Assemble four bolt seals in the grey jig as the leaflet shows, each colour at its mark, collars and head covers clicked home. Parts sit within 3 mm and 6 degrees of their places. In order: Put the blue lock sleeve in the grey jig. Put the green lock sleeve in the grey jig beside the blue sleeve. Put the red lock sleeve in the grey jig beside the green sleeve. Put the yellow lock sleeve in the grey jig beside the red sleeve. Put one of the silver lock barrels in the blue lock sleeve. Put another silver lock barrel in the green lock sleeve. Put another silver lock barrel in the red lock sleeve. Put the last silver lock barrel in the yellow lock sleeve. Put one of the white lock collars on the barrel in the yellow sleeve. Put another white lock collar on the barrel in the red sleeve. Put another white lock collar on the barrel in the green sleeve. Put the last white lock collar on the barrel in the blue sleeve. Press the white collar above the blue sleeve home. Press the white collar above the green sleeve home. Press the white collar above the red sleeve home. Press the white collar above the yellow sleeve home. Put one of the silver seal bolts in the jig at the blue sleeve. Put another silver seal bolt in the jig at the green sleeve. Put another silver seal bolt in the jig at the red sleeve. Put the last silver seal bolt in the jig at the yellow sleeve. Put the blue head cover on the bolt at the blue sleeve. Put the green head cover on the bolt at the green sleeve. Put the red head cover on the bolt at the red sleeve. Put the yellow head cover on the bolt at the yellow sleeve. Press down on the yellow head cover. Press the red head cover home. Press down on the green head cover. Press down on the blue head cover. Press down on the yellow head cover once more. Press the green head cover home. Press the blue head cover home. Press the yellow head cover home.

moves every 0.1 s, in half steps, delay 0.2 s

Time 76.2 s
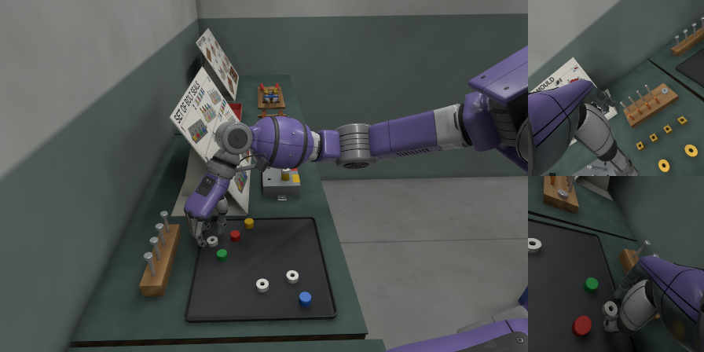C533 R468625382500600500438500422019t516524625i515571625m507543574r490540566e551590420 L524573274500600500600500501096t515512623i521394624m504394625r487393622e587546212

Rt499505500
Rt500505500i500496500
R501496502t500505500i501496500
R503476501t500501500i500499500
R510454501498504501500t500505498i500495499m499500499
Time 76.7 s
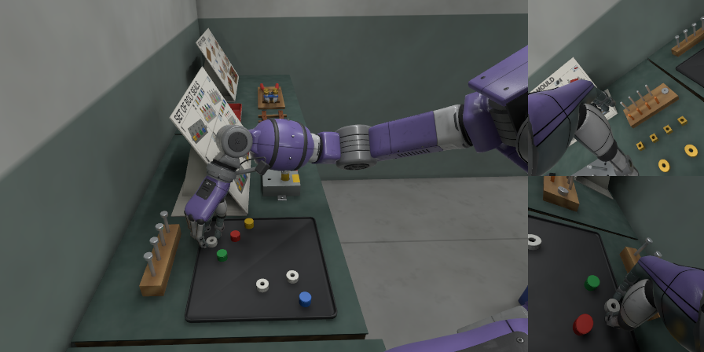C533 R468626382500600500438500422010t515530625i515566625m507543574r490540566e551590419 L524573274500600500600500501096t515512623i521394624m504394625r487393622e587546212

R540452509498512501500t501509497i501491498m500500497r500500497
R571460518500520500500t501511497i502489497
R589472524500524500500m500500497r500500497
R594478530499526498500t501511497i502488497m500500497r500500497
R589482545499528498500i501489497m500500497
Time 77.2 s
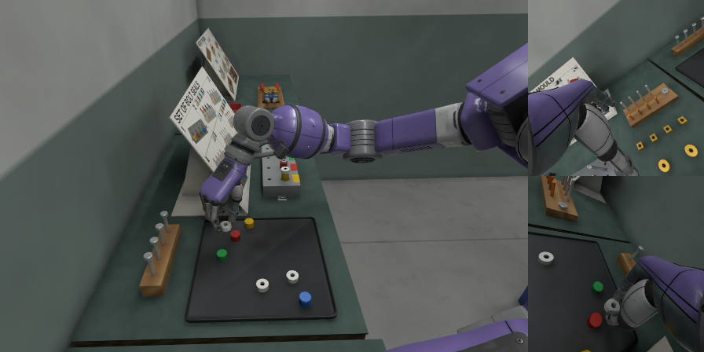C533 R479615385499600500430499429008t515532624i515565625m507543571r490540563e557591428 L524573274500600500600500501096t515512623i521394624m504394625r487393622e587546212

R578484561499528498500t501512497m500500497r500500497
R560484578499528498500
R541482590499528498500m500500497r500501497
R531482596499528498500
R524482600500528500500m500500497e567438547
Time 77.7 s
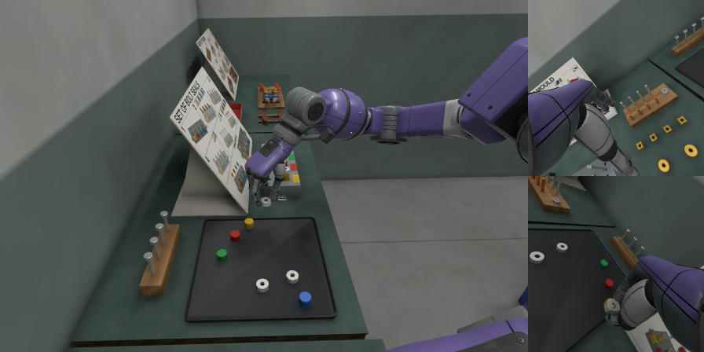C533 R499610401498600500413499450008t515532624i515565625m507544567r490540559e580588446 L524573274500600500600500501096t515512623i521394624m504394625r487393622e587546212

R521484599500528500500m500501498r500501499
R520486597500526500500
R518492594500526500500e552464518
R517496592500526500500m500501499r499501499e541510503
R520504593500526500500
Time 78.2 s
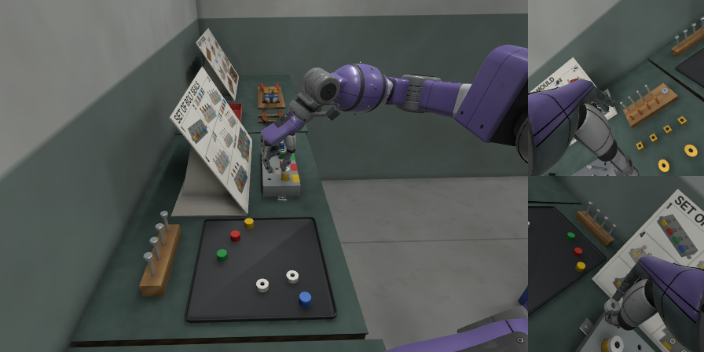C533 R506606428498600500403498474008t515532624i515565625m507544563r490542557e598571458 L524573274500600500600500501096t515512623i521394624m504394625r487393622e587546212

R519510591500526500500
R517520571502520499500
R510530545502512499500
R505526520502506499500
R501510506
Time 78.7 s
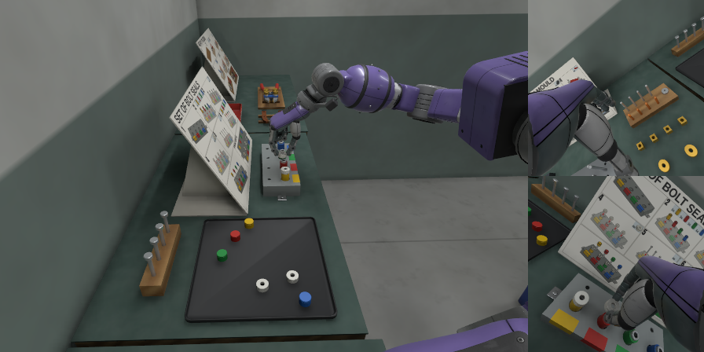C533 R511609450497600500400497495009t515532624i515565625m507545562r489543556e607578457 L524573274500600500600500501096t515512623i521394624m504394625r487393622e587547212

hold
hold
R502504499
R502506499
R503508501
R500510500
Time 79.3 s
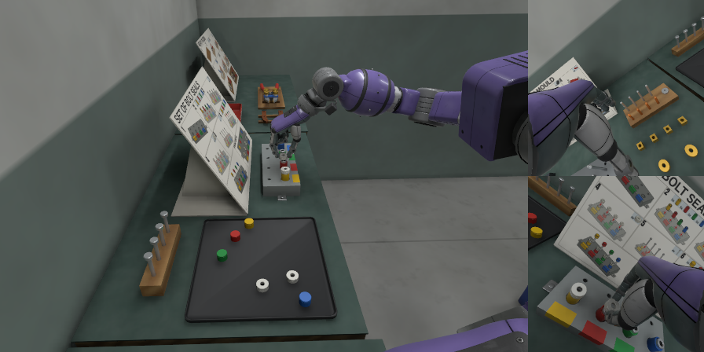C533 R511611451498600500400498497009t515532624i515565625m507545562r489543556e609580457 L524573274500600500600500501096t515512623i521394624m504394625r487393622e587547212

R500508500
R500504500
hold
R500502500
hold
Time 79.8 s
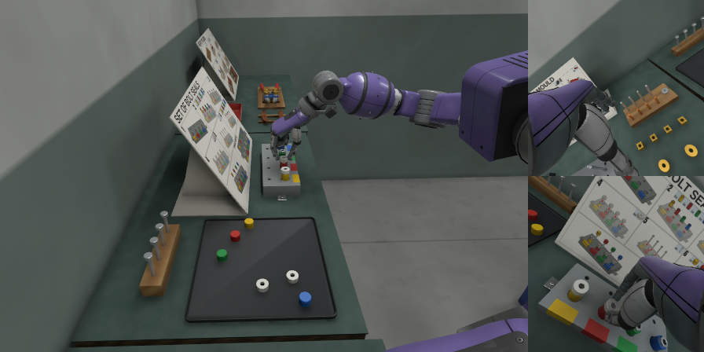C533 R511613451498600500400498497009t515532624i515565625m507545562r489543556e609581456 L524573274500600500600500501096t515512623i521394624m504394625r487393622e587547212

hold
Rt501509498i501492498
R500502500t500503499i500497499
Rt500499500i500501500
Rt500499500i500501500
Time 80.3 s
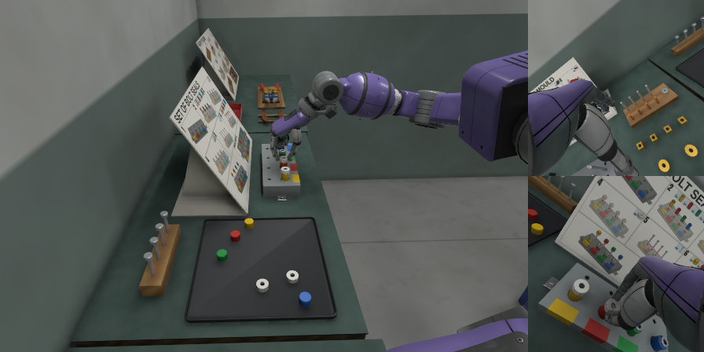C533 R511613451498600500400498497009t515531625i515565625m507545562r489543556e609581456 L524573274500600500600500501096t515512623i521394624m504394625r487393622e587547212

R500500500t500498500i500502500
R499494498t500498500i500502500
R500476493t500493500i500505500m500499502r500499502
R502460483t500492500i500506500m500499505r500499505
R499464452i500504500m500499506r501499505
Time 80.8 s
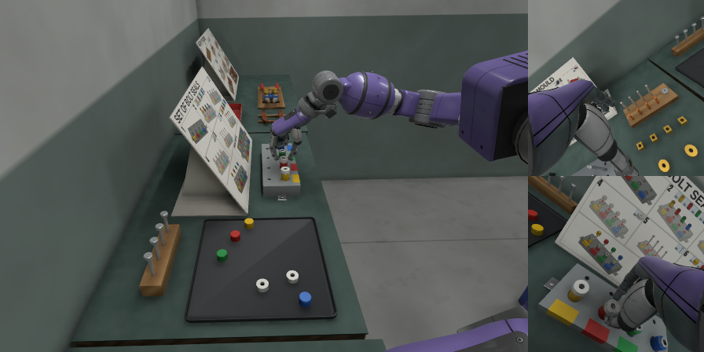C533 R511612451498600500400498497014t515528625i515568625m507545563r489543556e609581456 L524573274500600500600500501096t515512623i521394624m504394625r487393622e587547212

R498478418501498497500m500500506r501499506
R501492402m499500506r500499505
R500498398500496500500m499500505r500499504
R500504401498496501500m500500502
R501510402497498499500m500500502r500500501e461492497
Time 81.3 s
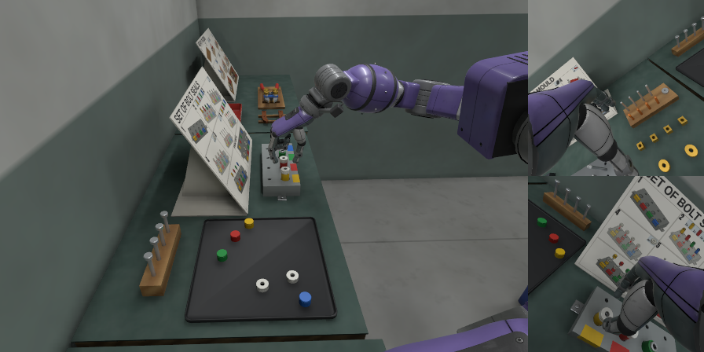C533 R511606432499600501400499496023t515521625i515573625m506544572r490540564e606574458 L524573274500600500600500501096t515512623i521394624m504394625r487393622e587547212

R500516405497498499500m500500501e450556478
R498518399498496501500
R500520398500496500500
R499518396500496500500
R498518399
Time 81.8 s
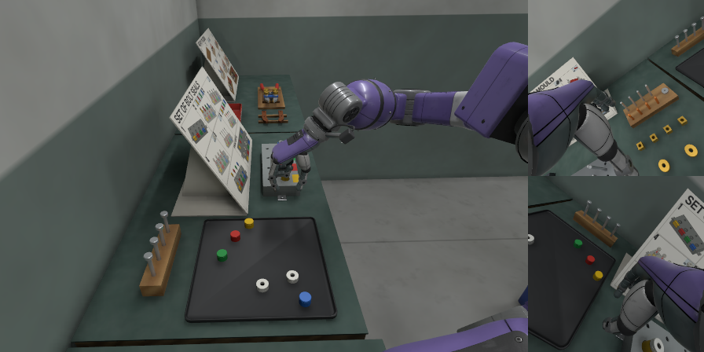C533 R511610405499600500400499493023t515521625i515573625m506544574r490540566e594579455 L524573274500600500600500501096t515512623i521394624m504394625r487393622e587546212

R500518398499496498500
R500518398
R499520401500498500500
R500522405500498500500
R501524407500496500500
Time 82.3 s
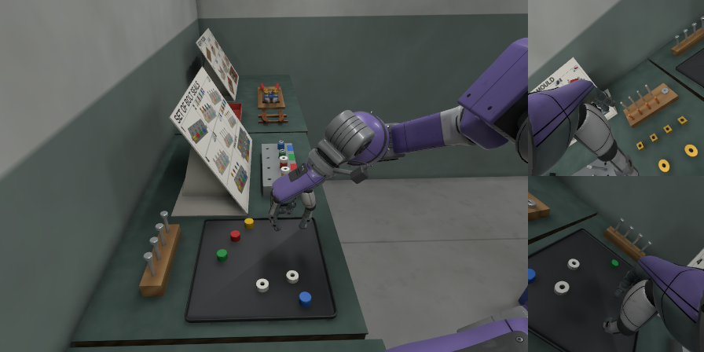C533 R511615377500600500400500491023t515521625i515573625m506544574r490540566e575597438 L524573274500600500600500501096t515512623i521394624m504394625r487393622e587546212

R501526427
R500526453
R500516477
hold
hold
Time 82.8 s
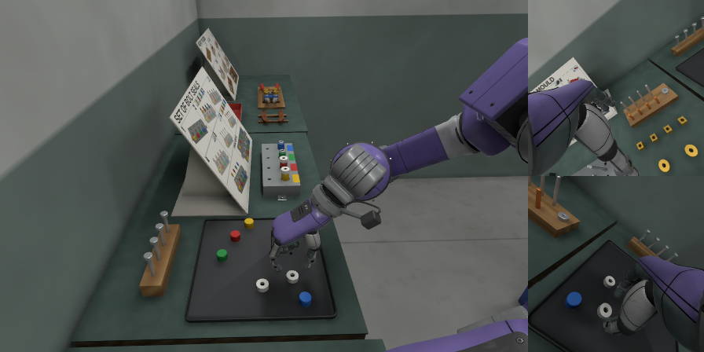C533 R511621358500600500401500489023t515521625i515573625m506544574r490540566e566606422 L524573274500600500600500501096t515512623i521394624m504394625r487393622e587546212

hold
R500514500t500506500i500495500
R500524500
R499522503t500506500i500495500
R501516502t500505500i500495500
R500508500t500505500i500495500
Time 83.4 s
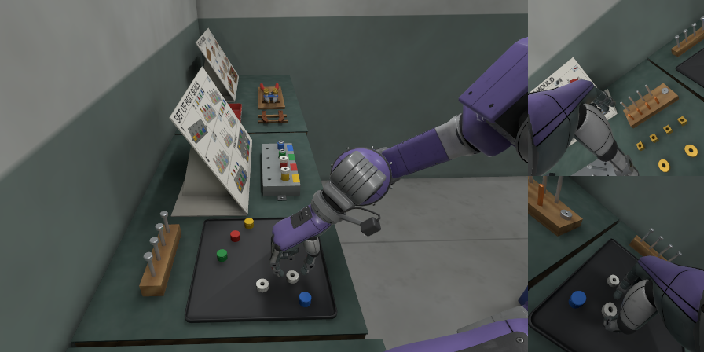C533 R511624357500600500401500489017t515525625i515570625m506544574r490540566e567607421 L524573274500600500600500501096t515512623i521394624m504394625r487393622e587546212

Rt500505500i500495500
Rt500501499i500498499
R501498502t501505498i501494498m500500499
R501480509t501510497i501490497m500500497r500500497
R500460523t501512497i501489497
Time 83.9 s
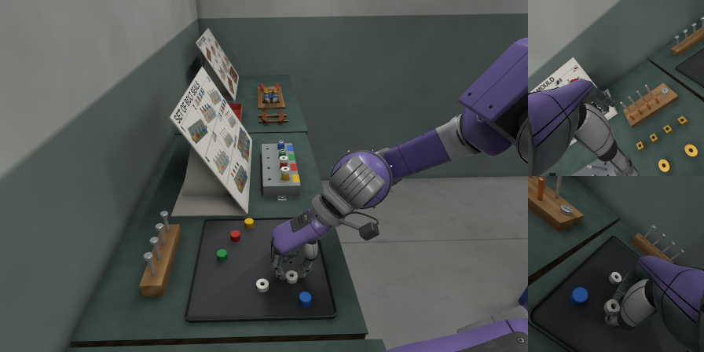C533 R511626357500600500401500489010t515529625i515566626m506544574r490540566e568607422 L524573274500600500600500501096t515512623i521394624m504394625r487393622e587546212

R499456554m500500497r500500497e506468545
R499464584500502500500m500500497r500500497e528458572
R499472600m500500497
R499476605500502500500m500500497r500500497
R499478605
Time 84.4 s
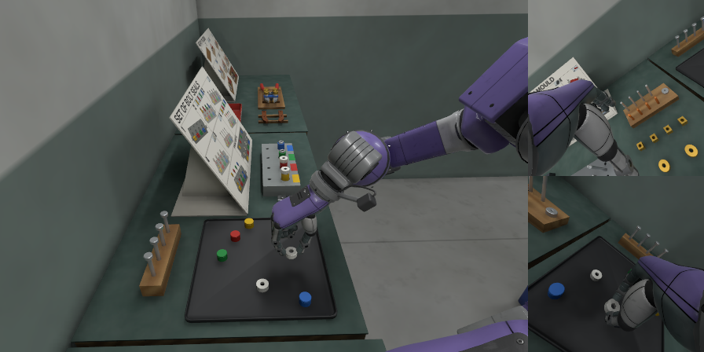C533 R511618369499600500401499489009t515530624i515564625m506544570r490540562e570601431 L524573274500600500600500501096t515512623i521394624m504394625r487393622e587546212

R499478605500504500500m500500497r500501497
R500480602
R500480602500502500500m500500497r500501498
R499480605500504500500
R499480605
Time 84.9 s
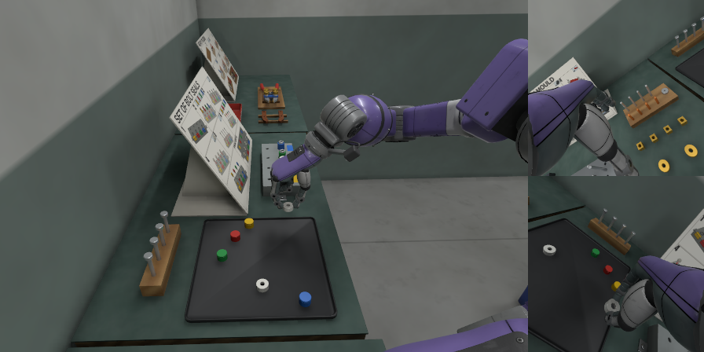C533 R511612397499600500400499492009t515530624i515564625m506544565r490541557e587586450 L524573274500600500600500501096t515512623i521394624m504394625r487393622e587546212

R500484591500502500500m500501499r500501499e553410531
R496486576e536460514
R496490576501502502500e531516501
R499496593e531546493
R502500601500504500500
